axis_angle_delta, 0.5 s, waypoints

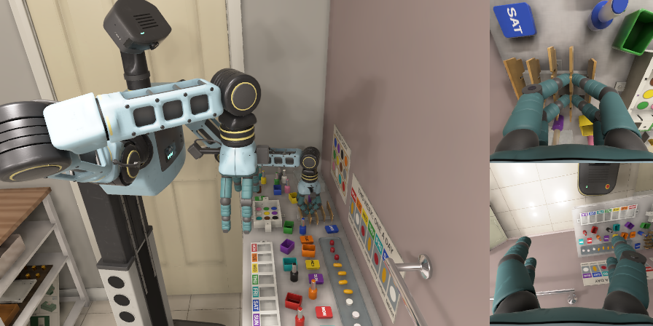R 364 -305 456, 0 0 -100, 0 100 0, 112, tips 19 -66 131, 19 66 131, -19 66 131, -19 -66 131. L 513 272 43, 0 1 -100, -99 -14 0, 0, tips 19 6 130, 19 -8 131, -19 -8 130, -19 6 130. Base. Camera 468 -841 831, -15 87 -46, 99 14 -5

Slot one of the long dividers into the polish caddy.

right position: 0.0 0.0 0.0
left position: -4.0 -0.3 4.8; thumb: 0.0 -1.4 -0.7; index: 0.0 2.3 -1.4; middle: 0.0 2.1 -1.2; ring: 0.0 -2.1 -1.2
base: 0.0 0.0 0.0
